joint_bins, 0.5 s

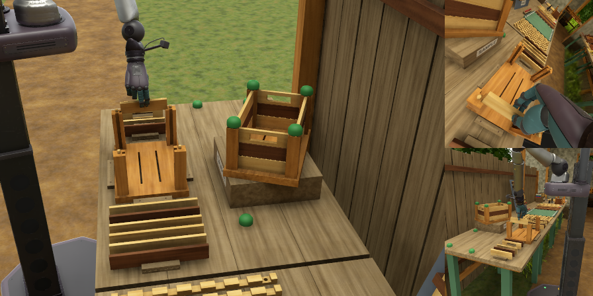R joints -36 70 -32 122 -126 -11 -110, 344 -61 202, 5 18 -98, -25 -95 -19, 5, tips 15 38 124, 24 57 125, 7 58 124, -10 43 56, -22 42 51. Torso joints 991. Base. Camera -93 -1647 977, 36 78 -51, 91 -42 1

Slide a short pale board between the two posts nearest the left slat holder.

84 159 105 115 121 94 169 0 128 128 128 128 128 128 128 128 128 128 128 128 128 128 128 128 128 128 128
